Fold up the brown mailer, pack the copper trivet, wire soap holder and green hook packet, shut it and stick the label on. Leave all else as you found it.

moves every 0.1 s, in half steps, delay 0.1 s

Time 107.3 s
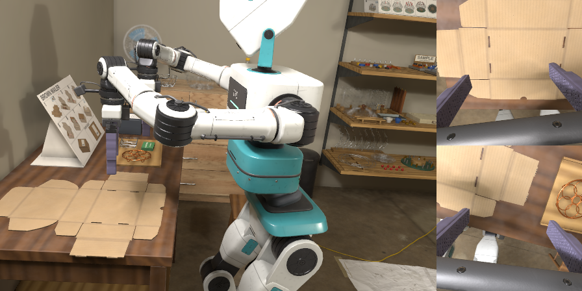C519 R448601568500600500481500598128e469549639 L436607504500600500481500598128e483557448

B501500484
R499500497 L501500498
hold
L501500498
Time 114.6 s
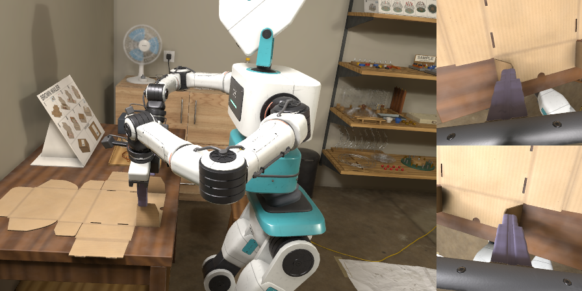C519 R457630542501595469495531595000e469568637 L459629489498595530495470595000e510570412

R457484582522500500500 L462484416478500500500
R454498583520500499500 L460500415481500499500e501484498
R452506582519500501500 L459508415483500500500
R452512582516500502500 L459512415483500500500
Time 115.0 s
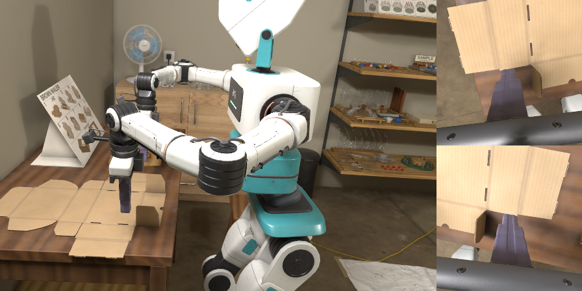C519 R447627560501599485495515599000e471561641 L451627470499599515495485599000e509565411

R454528578515500500500 L462526418484500498500
R457542571515500500500 L465542426486500499500
R462556564514500501500 L468558434487500501500
R467562556512500503500 L470564441488500502500
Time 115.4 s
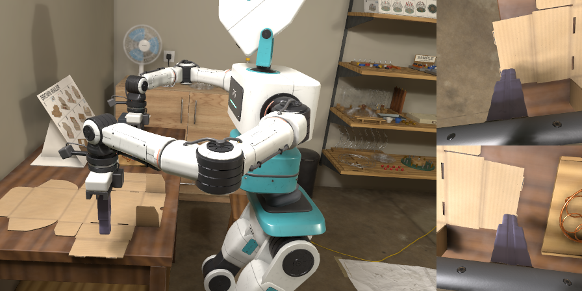C519 R437634577501600496495504600000e474562644 L443634453501600504495496600000e508566412

R480560533 L482560465493500502500
R494554510 L494554489
R498540499 L500540500
R500526500 L500526500
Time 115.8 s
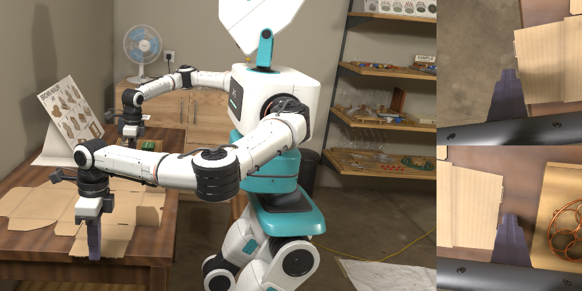C519 R433647583500600500495500600000e474567644 L440647446500600500495500600000e507570414

R500512500 L500512500
hold
hold
hold
R500506489 L496498509
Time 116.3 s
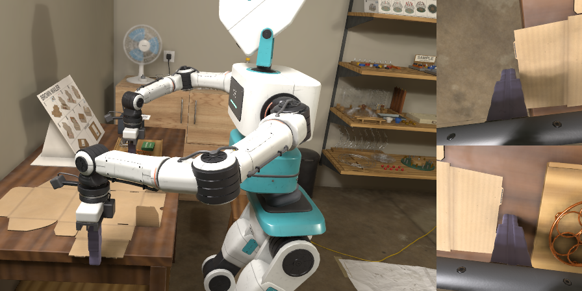C519 R433648583500600500495500600000e474568644 L440649446500600500495500600000e507571414

R499504480 L494496515
R499502476 L495496513
R500500485 L498494506
R500492489e495488496 L499488504
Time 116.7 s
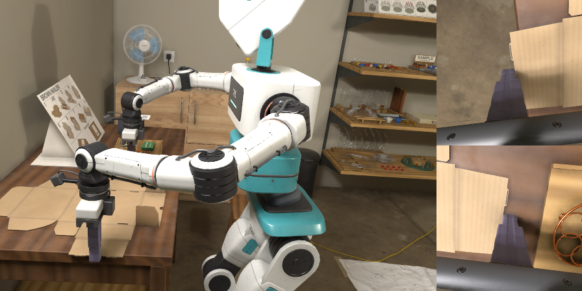C519 R433648581500600501495499600000e473568642 L439648448500600500495500600000e506571415

R502482490e498488499 L500482506
R500472489e498488499 L500476511
R501468487 L499470513
R501464481 L498466516
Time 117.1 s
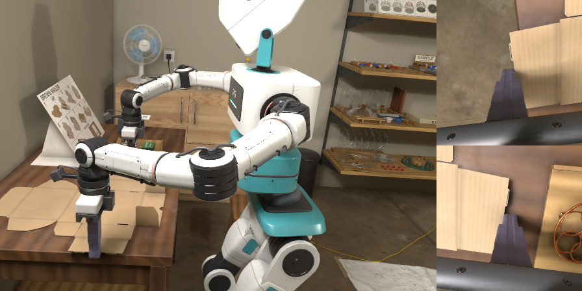C519 R433645580500600501495499600000e472566642 L440645448500600499494501600000e506570414

R503464477 L497466523
R503466471 L499468530
R503466467 L499468534
R502468462 L498472538
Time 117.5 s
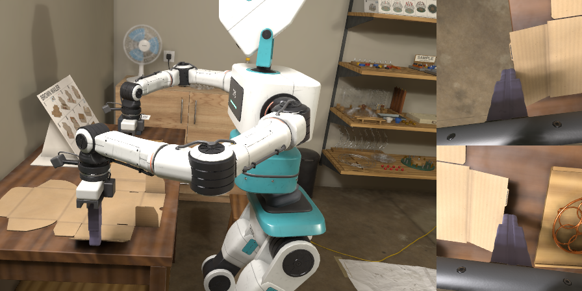C519 R433637577500600501495499600000e471563641 L439637451500600499495501600000e505567415

R503476467 L498478532
R500500494 L500500504
R499524525 L501526475
R499540536 L501542464
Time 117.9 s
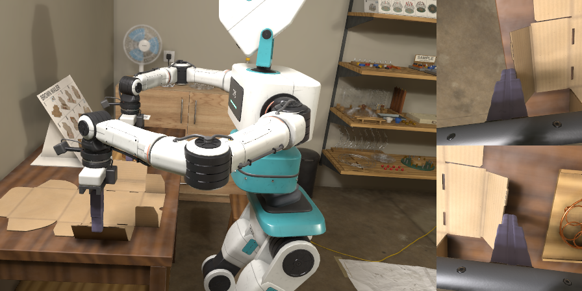C519 R433633573500600501495499600000e469562638 L439633455500600499495501600000e503566416

R500542532496500499510 L502542468503500499510e514510491
R501524524486500499509 L501526475515500500509e524504484
R500502517472500500517 L500504483528500500517
R500492511464500499500 L501492487535500503500
